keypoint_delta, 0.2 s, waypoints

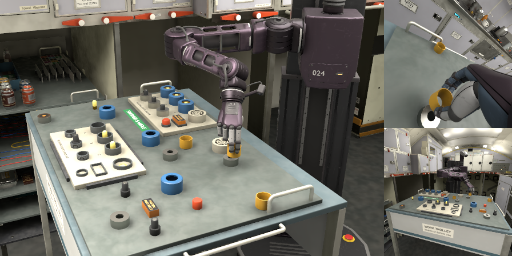R 116 561 1138, 0 100 0, -12 0 -99, 31, tips 13 14 105, 20 58 106, 5 58 105, -8 34 50, -18 33 45. Base. Camera 1438, 0 41 91, 100 0 0

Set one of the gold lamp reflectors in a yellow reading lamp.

R361480550511500481485500519t501510498i499495499m500496498r500501498l500501499 B501501500
